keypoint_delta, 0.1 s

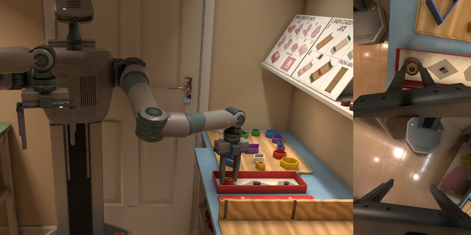R -376 420 1044, 0 100 0, 95 0 32, 128. L 231 662 1320, 0 100 0, 94 0 33, 44. Base. Camera 694, 1 30 95, 100 -4 0

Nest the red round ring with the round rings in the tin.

R500500500500500500500500500 L500506500495499498506499502 B500500500
